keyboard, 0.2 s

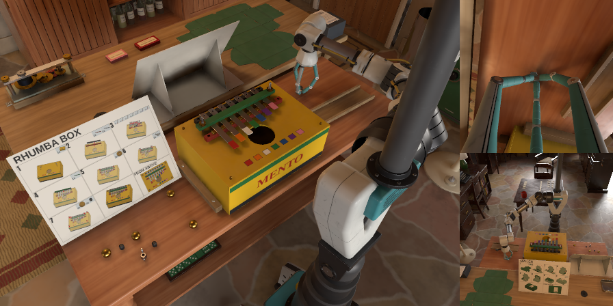R 302 984 1202, 0 100 0, 47 0 -88, 7, tips 0 -9 198, 9 6 199, -8 5 198. Base. Camera 1759, 0 76 66, 100 0 0

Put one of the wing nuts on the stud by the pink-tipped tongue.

> d6 w5 e9 x7
